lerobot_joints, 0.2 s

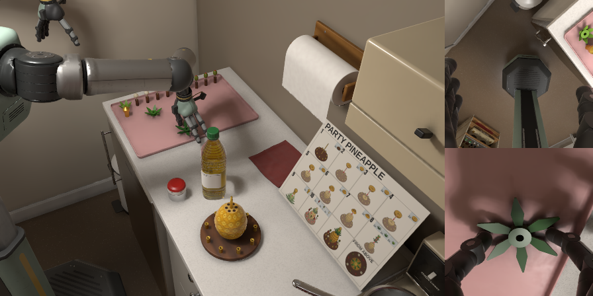R joints 71 49 -94 72 -68 -7 -129, 560 -383 22, 1 0 -100, -47 -88 -1, 59, tips 0 -39 145, 23 102 129, 0 38 146, -23 103 129. L joints 123 19 -124 92 -67 30 -110, 569 125 309, 0 0 -100, 0 -100 0, 126, tips 0 76 145, 23 -74 147, 0 -74 147, -23 -74 147. Torso joints 920. Base. Camera -616 -944 1113, 69 24 -68, 33 -94 0
{"right_j1.pos": 70.9, "right_j2.pos": 48.6, "right_j3.pos": -94.2, "right_j4.pos": 72.3, "right_j5.pos": -67.7, "right_j6.pos": -6.5, "right_j7.pos": -129.3, "right_grip.pos": 47, "right_thumb_x.pos": 0.0, "right_thumb_y.pos": -39.4, "right_thumb_z.pos": 145.0, "right_index_x.pos": 23.0, "right_index_y.pos": 102.5, "right_index_z.pos": 129.0, "right_middle_x.pos": 0.0, "right_middle_y.pos": 37.6, "right_middle_z.pos": 146.4, "right_ring_x.pos": -23.0, "right_ring_y.pos": 102.5, "right_ring_z.pos": 129.0, "left_j1.pos": 122.8, "left_j2.pos": 19.2, "left_j3.pos": -124.2, "left_j4.pos": 92.4, "left_j5.pos": -66.5, "left_j6.pos": 29.7, "left_j7.pos": -109.9, "left_grip.pos": 100, "left_thumb_x.pos": 0.0, "left_thumb_y.pos": 75.7, "left_thumb_z.pos": 144.9, "left_index_x.pos": 23.0, "left_index_y.pos": -74.1, "left_index_z.pos": 146.5, "left_middle_x.pos": 0.0, "left_middle_y.pos": -74.1, "left_middle_z.pos": 146.5, "left_ring_x.pos": -23.0, "left_ring_y.pos": -74.1, "left_ring_z.pos": 146.5, "t1.pos": 920.4, "forward.pos": 0.0, "left.pos": 0.0, "turn_left.pos": 0.0}

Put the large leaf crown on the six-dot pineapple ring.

{"right_j1.pos": 70.8, "right_j2.pos": 48.6, "right_j3.pos": -94.2, "right_j4.pos": 72.3, "right_j5.pos": -67.5, "right_j6.pos": -6.4, "right_j7.pos": -129.4, "right_grip.pos": 47, "right_thumb_x.pos": 0.0, "right_thumb_y.pos": -38.4, "right_thumb_z.pos": 145.0, "right_index_x.pos": 23.0, "right_index_y.pos": 102.7, "right_index_z.pos": 128.7, "right_middle_x.pos": 0.0, "right_middle_y.pos": 36.8, "right_middle_z.pos": 146.6, "right_ring_x.pos": -23.0, "right_ring_y.pos": 102.6, "right_ring_z.pos": 129.8, "left_j1.pos": 122.7, "left_j2.pos": 19.1, "left_j3.pos": -124.2, "left_j4.pos": 92.3, "left_j5.pos": -66.5, "left_j6.pos": 29.7, "left_j7.pos": -110.0, "left_grip.pos": 100, "left_thumb_x.pos": 0.0, "left_thumb_y.pos": 75.8, "left_thumb_z.pos": 144.9, "left_index_x.pos": 23.0, "left_index_y.pos": -74.1, "left_index_z.pos": 146.5, "left_middle_x.pos": 0.0, "left_middle_y.pos": -74.1, "left_middle_z.pos": 146.5, "left_ring_x.pos": -23.0, "left_ring_y.pos": -74.1, "left_ring_z.pos": 146.5, "t1.pos": 920.3, "forward.pos": -0.2, "left.pos": -0.1, "turn_left.pos": 0.0}
